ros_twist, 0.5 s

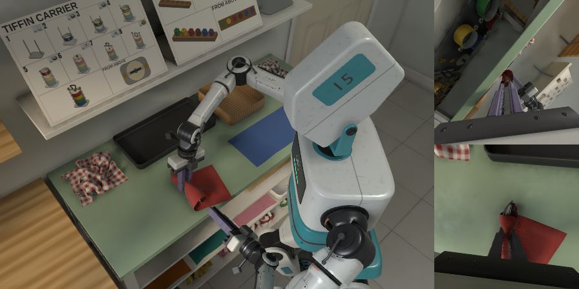R 497 -155 801, 11 10 -99, -73 -67 -15, 16. L 386 -39 814, 67 -74 0, 56 50 66, 12. Base. Camera 360 675 1942, 1 -67 -74, -100 -2 0

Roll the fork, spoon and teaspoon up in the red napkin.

right_twist: {linear: {x: -0.001, y: 0.001, z: 0.004}, angular: {x: 0.09, y: -0.10, z: 0.00}}
right_gripper: {position: 0.014}
left_twist: {linear: {x: -0.001, y: 0.000, z: 0.002}, angular: {x: -0.49, y: 0.54, z: 0.00}}
left_gripper: {position: 0.012}
cmd_vel: {linear: {x: 0.000, y: 0.000}, angular: {z: 0.000}}
